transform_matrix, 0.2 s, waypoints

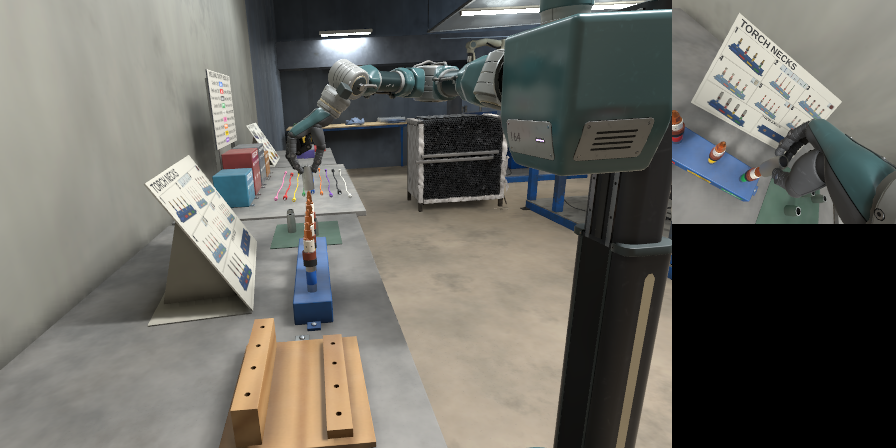R 469 -300 1033, 2 -1 -100, 100 -2 2, 15, tips 15 31 124, 24 61 125, 6 61 125, -10 43 56, -22 42 51. Base. Camera 471 667 1180, -6 -96 -29, -100 8 -5
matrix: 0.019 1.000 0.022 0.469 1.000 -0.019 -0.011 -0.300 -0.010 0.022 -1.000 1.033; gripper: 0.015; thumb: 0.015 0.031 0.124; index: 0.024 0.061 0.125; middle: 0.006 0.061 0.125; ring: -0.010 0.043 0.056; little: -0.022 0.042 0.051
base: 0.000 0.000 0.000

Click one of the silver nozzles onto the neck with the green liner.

matrix: 0.024 0.998 0.052 0.469 0.999 -0.022 -0.023 -0.300 -0.021 0.053 -0.998 1.031; gripper: 0.001; thumb: 0.016 0.044 0.120; index: 0.023 0.055 0.123; middle: 0.006 0.053 0.122; ring: -0.010 0.044 0.056; little: -0.021 0.041 0.052
